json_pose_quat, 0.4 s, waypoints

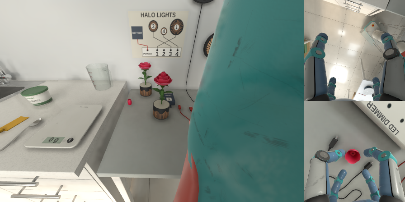R -62 -612 925, -1 0 -100, 93 38 -1, 54, tips 0 -34 123, 34 0 123, 0 33 123, -34 0 123. L 411 214 1366, 0 0 -100, 0 -100 0, 126, tips 0 73 123, 73 0 123, 0 -73 123, -73 0 123. Base. Head -59 34. Camera 120 -76 1221, 42 -71 -56, -86 -51 0
{"right": {"position": [-0.062, -0.612, 0.925], "rotation": [0.005, -0.559, -0.829, 0.003], "gripper": 0.054, "thumb": [0.000, -0.034, 0.123], "index": [0.034, 0.000, 0.123], "middle": [0.000, 0.033, 0.123], "ring": [-0.034, 0.000, 0.123]}, "left": {"position": [0.411, 0.214, 1.366], "rotation": [0.000, 1.000, 0.000, -0.001], "gripper": 0.126, "thumb": [0.000, 0.073, 0.123], "index": [0.073, 0.000, 0.123], "middle": [0.000, -0.073, 0.123], "ring": [-0.073, 0.000, 0.123]}, "base": [0.000, 0.000, 0.000], "head": [-1.038, 0.600]}

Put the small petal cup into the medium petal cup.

{"right": {"position": [-0.057, -0.619, 0.879], "rotation": [0.004, -0.559, -0.829, 0.005], "thumb": [0.000, -0.033, 0.123]}, "left": {"position": [0.412, 0.214, 1.366]}}
